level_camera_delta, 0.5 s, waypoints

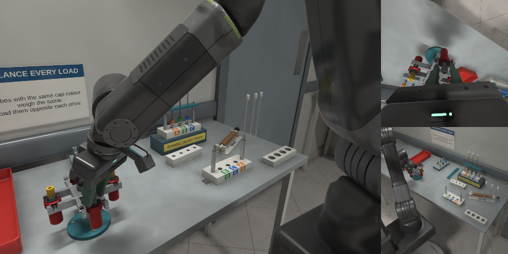R -192 314 411, -32 94 11, -32 0 -95, 27. Camera 443, 1 36 93, 100 -3 0

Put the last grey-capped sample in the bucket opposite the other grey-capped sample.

R501459501
